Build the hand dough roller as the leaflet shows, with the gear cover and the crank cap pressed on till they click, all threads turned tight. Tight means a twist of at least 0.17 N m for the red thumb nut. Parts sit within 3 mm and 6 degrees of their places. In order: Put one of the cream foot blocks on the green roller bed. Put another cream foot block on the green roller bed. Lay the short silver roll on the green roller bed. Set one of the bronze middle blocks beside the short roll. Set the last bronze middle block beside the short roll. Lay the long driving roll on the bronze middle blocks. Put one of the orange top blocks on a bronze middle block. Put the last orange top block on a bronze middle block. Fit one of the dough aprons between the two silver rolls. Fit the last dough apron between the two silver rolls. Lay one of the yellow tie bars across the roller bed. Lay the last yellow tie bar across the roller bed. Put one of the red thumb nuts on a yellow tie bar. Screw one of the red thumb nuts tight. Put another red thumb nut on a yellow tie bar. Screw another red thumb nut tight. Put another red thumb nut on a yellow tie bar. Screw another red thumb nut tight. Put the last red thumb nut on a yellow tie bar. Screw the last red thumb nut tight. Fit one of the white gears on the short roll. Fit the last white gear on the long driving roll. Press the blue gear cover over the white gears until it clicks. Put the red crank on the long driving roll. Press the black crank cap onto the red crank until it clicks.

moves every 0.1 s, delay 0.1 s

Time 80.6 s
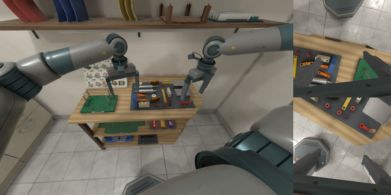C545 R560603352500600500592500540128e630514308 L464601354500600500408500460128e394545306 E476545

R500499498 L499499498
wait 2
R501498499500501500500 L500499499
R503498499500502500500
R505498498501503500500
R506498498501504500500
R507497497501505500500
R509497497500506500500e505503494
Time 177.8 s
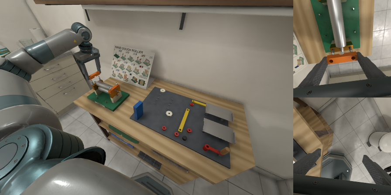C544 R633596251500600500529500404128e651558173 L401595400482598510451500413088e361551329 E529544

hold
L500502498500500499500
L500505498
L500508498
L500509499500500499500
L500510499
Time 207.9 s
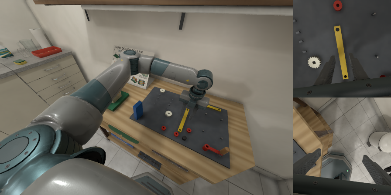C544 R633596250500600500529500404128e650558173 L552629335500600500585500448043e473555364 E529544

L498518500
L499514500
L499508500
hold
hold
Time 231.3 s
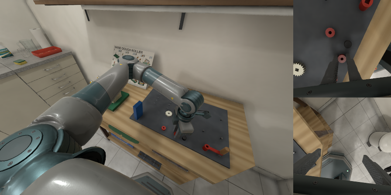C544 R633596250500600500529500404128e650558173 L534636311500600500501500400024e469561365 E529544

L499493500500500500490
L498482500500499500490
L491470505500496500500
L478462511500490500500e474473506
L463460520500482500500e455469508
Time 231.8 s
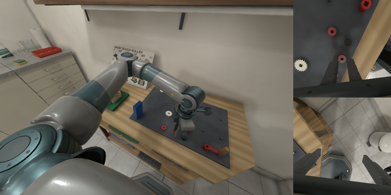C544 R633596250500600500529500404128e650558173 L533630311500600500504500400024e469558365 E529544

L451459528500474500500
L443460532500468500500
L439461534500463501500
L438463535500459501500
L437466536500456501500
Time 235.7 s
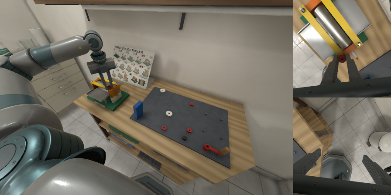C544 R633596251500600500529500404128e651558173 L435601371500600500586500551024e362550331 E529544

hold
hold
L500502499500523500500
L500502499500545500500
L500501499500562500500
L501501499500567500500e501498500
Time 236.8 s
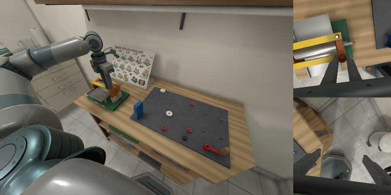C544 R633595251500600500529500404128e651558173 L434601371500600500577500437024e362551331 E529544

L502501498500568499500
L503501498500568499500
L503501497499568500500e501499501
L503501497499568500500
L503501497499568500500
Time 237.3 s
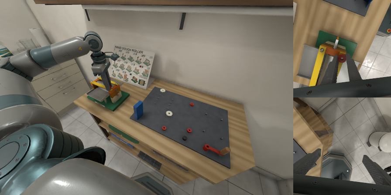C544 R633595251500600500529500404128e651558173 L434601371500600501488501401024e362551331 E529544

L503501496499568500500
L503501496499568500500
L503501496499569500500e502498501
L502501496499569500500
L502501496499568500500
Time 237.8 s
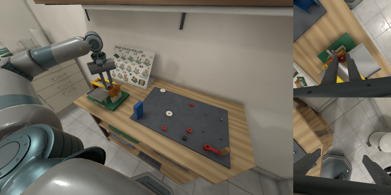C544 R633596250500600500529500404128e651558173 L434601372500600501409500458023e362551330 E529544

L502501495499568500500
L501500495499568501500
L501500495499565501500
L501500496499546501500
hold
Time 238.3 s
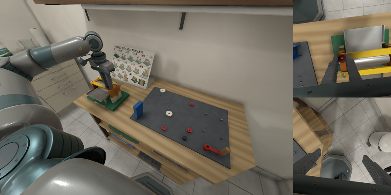C544 R633595250500600500529500404128e651558173 L435601371500600501416500555023e362551330 E529544

hold
hold
hold
L500500496499478500510
L500500496499455500500
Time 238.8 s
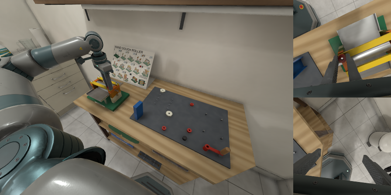C544 R633595250500600500529500404128e651558173 L435601371500600500429500570023e362551331 E529544

L500499498500437500500e502498501
L500499499500433500500
L500499500500432500500
L500500499500431500500
L500500499500431500500
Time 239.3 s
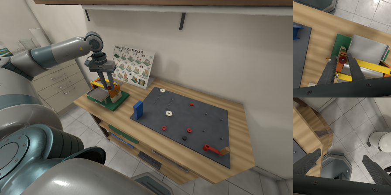C544 R633595251500600500529500404128e651558173 L435601371500600500400500496033e362551331 E529544

L500499499500431500500e500497499
L500499499500432500500
L499499499500432500500
L499500499500432500500
L499499499500432500500
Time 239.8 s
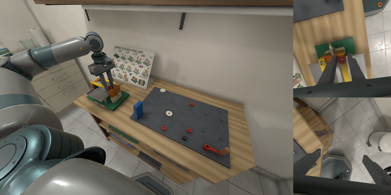C544 R633596251500600500529500404128e651558173 L435602371500600500453500412033e362551331 E529544

L500499500501431500500
L500499499501431500500
L500499499501431500500
L499499499500432500500e500497499
L499499499500432500500
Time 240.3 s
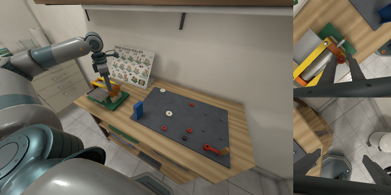C544 R633596251500600500529500404128e651558173 L435602371500600500552500415033e362551331 E529544

L500499500500432500500
L500499499500432500500
L500500499500432500500
L499499499501431500500
L499499499501431500500
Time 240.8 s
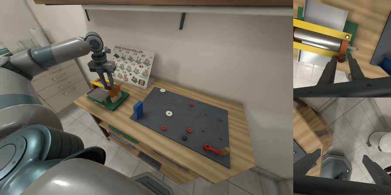C544 R633596251500600500529500404128e651558173 L435602371500600500600500501033e362551331 E529544

L499499499500431500500
L500499499500432500500e502496501
L500499499500432500500
L500499499500436500500
L499500499500455500500
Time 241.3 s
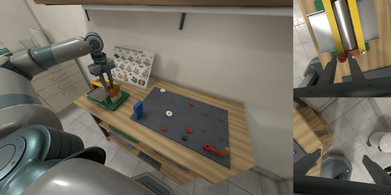C544 R633596251500600500529500404128e651558173 L435602371500600500550500586033e362550331 E529544

L499500499500476500500
hold
L500499499
hold
L500499499500504500467
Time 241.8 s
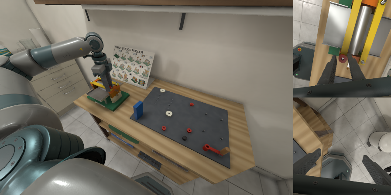C544 R633596251500600500529500404128e651558173 L435602371499600500512500599033e362550331 E529544

L500499499500524500500
L499499497499546500500
L499499498500562500500
L499499498500567500500
L500499498500569500500
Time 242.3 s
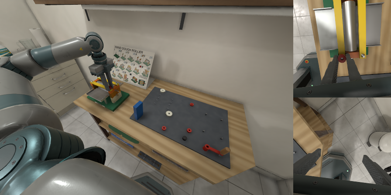C544 R633596250500600500529500404128e651558173 L435602371500600500552500586024e362551331 E529544

L500499499500569500500
L500499499500569500500e502499501
L500499499500568500500
L501499499500568500500
L501499499500568500500
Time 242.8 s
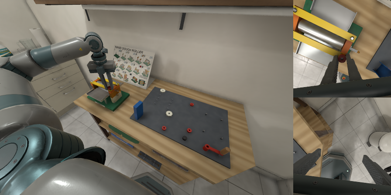C544 R633596251500600500529500404128e651558173 L435602371500600500600500499024e362551331 E529544

L502499499500569500500
L502499499500569500500e501497500
L502499499500569500500
L503499498500569500500
L503499498500569500500
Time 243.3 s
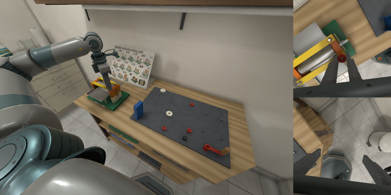C544 R633595251500600500529500404128e651558173 L434602371500600500550500414024e362550330 E529544

L503499498500569499500
L503499497500569499500
L503499497500569499500
L503499496499569499500
L503499496499569499500
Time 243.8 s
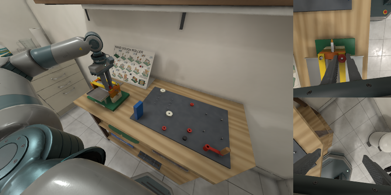C544 R633595250500600500529500404128e651558173 L434602371500600500451500413024e362551330 E529544

L503499496499569500500e502496501
L503499495499569500500e501497502
L502499495499569500500e502498502
L502499495499569500500e502500502
L502499495499569500500
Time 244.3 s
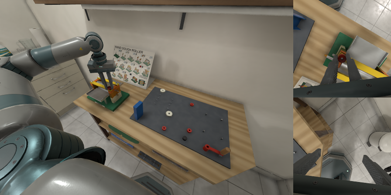C544 R633595250500600500529500404128e651558172 L434602371500600500400500497024e362551330 E529544

L501499495499565500500
L501499495499546500500
hold
hold
hold
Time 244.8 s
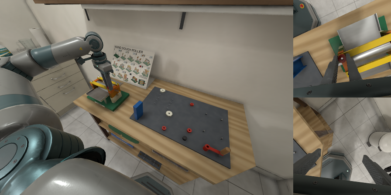C544 R633595250500600500529500404128e651558172 L435602371500600500429500571024e362551330 E529544

hold
L500499495499477501510
L500499495499454501500
L500499495499436500500
L500499499500432500500
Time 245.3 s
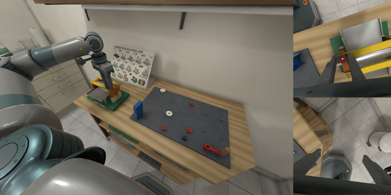C544 R633595250500600500529500404128e651558173 L435602371500600500416500554034e362551331 E529544

L500500500500431500500
L500500500500432500500e501497500
L500499500500432500500
L500499499500432500500
L499499499500431500500
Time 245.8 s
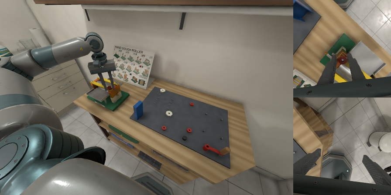C544 R633596251500600500529500404128e651558173 L435602371500600499410500456034e362551331 E529544

L499500499500431500500
L499499499501432500500
L500499499501432500500
L500499499500432500500
L500499499500432500500e501497500
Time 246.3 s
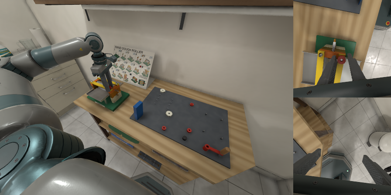C544 R633596251500600500529500404128e651558173 L435602371500600500492500400034e362551331 E529544

L500499499500432500500
L500499499501432500500
L499499499500431500500
L499499500500431500500
L499499500500431500500
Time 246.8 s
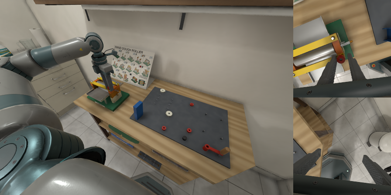C544 R633596251500600500529500404128e651558173 L435602371500600500581500442034e362551331 E529544

L500499499501432500500
L500499499501432500500
L499499499500432500500e501497500
L499499499500432500500
L500499499500432500500
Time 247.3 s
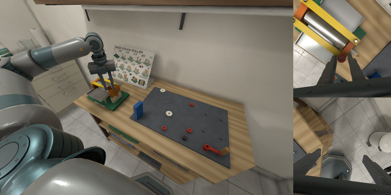C544 R633596251500600500529500404128e651558173 L435602371500600501592500540034e362551331 E529544

L500500499500432500500
L500499499500435500500
L499499499500454500500
L499499499500476500500
hold
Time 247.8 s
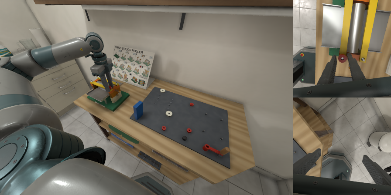C544 R633596251500600500529500404128e651558173 L435602371500600500519500598034e362551331 E529544

hold
hold
L500499499500523500466
L500499499500546500500
L500500498500564500500e501499500
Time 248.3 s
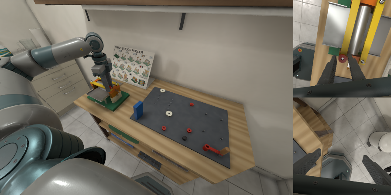C544 R633596251500600500529500404128e651558173 L435602371500600500518500598026e362551331 E529544

L500500498500568500500
L500500498500569500500
L500499498500569500500
L501499498500569500500
L501499498500569500500
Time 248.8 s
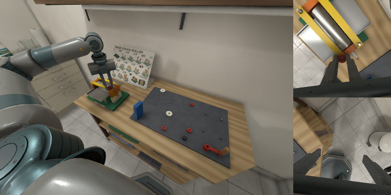C544 R633596250500600500529500404128e651558173 L435602371500600501592500539024e362551331 E529544

L501499498500569500500e501498500
L501499498500569500500
L501499498500568500500
L502500498500568500500
L502500498500569500500
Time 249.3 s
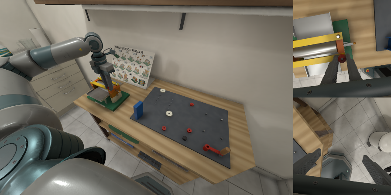C544 R633596251500600500529500404128e651558173 L434602371500600501581500441024e361551330 E529544

L502500498500569500500
L502500498500569500500
L503500497500569500500e502498501
L503500497500569500500
L503499497500569500500
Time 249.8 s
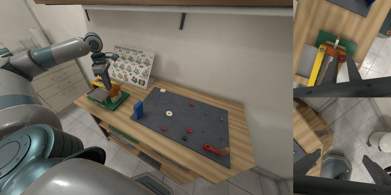C544 R633596250500600500529500404128e651558173 L434602371500600500491500400024e362551330 E529544

L503499497499569500500
L502499496499569500500
L502499496499569500500
L502499496499569500500
L502499496499569500500e502497501
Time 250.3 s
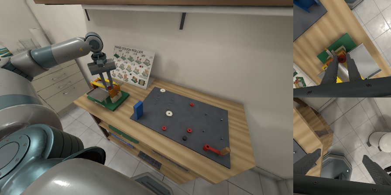C544 R633595250500600500529500404128e651558173 L434602371500600500410500457024e362551330 E529544

L502499496499569500500
L502499496499569500500
L501499496499565500500
L501499496499546500500
L501499496499524500500
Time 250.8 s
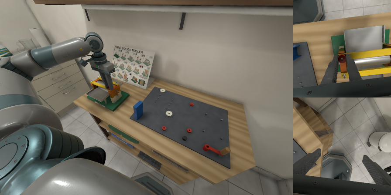C544 R633595250500600500529500404128e651558172 L435602371500600500416500555024e362551331 E529544

hold
hold
hold
L501499496499477500510
L501499496499454500500
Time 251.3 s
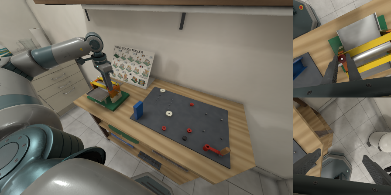C544 R633595250500600500529500404128e651558172 L435602371500600500430500571024e362551331 E529544

L500499496499437500500
L500499499500432500500
L499500500500432500500
L500500500500431500500e501497500
L500500499500432500500
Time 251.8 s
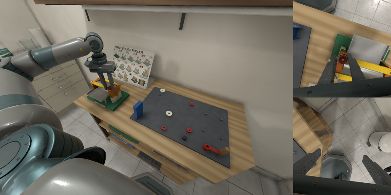C544 R633596251500600500529500404128e651558173 L435602371500600500400500496034e362552331 E529544

L500499499500431500500
L500499499500432500500
L499499499500432500500
L499499499500432500500
L499499499500431500500
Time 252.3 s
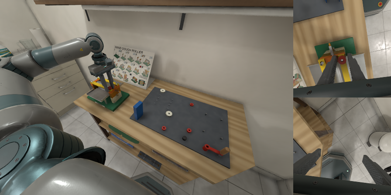C544 R633596251500600500529500404128e651558173 L435602371500600500453500412034e362551331 E529544

L500499499500431500500
L500499499500432500500e500498499
L500499499501432500500
L500499499501432500500
L500499499500431500500
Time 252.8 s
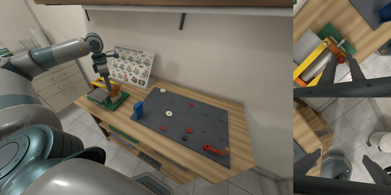C544 R633596250500600500529500404128e651558173 L435602371500600500551500414034e361551331 E529544

L500499500500431500500
L499499500500432500500
L499500499500432500500e501498500
L499499499500432500500
L500499499500432500500
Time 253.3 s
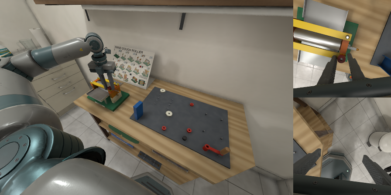C544 R633596251500600500529500404128e651558173 L435602371500600500600500500034e362551331 E529544

L500499499500432500500
L500500499500431500500
L499499499500431501500
L499499499500435501500e502497501
L499499499500455500500
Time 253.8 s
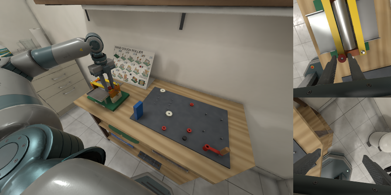C544 R633596251500600500529500404128e651558173 L435602371500600500551500586034e362551331 E529544

L500499499500477500500
L500499499500493500500
hold
hold
L499499499500524500494
